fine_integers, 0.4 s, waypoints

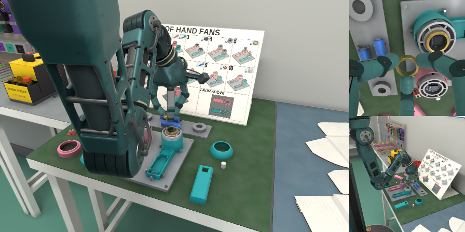R 364 161 88, -1 2 -100, -99 15 1, 25, tips 0 -20 152, 19 11 152, -18 11 152. Base. Camera -22 -266 422, 59 62 -51, 72 -69 0
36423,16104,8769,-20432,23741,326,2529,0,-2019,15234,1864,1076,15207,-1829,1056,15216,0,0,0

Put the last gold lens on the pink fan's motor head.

29720,20623,8907,-20859,23469,11,1042,0,-1196,14883,747,424,14681,-702,398,14682,14,-1,-2
